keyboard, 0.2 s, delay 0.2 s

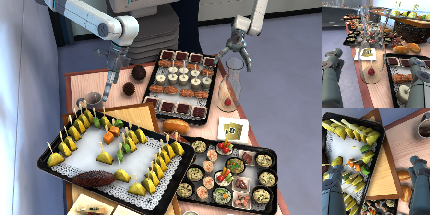R -182 1032 1047, -28 92 -28, 7 31 95, 126, tips 0 -75 146, 12 74 147, -12 74 147. L 320 1187 1352, -24 22 -95, -97 -4 23, 126, tips 0 75 145, 12 -74 147, -12 -74 147. Camera 1354, 0 74 68, 100 -1 0

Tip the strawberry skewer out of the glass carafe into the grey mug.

L> d1 f3 k2
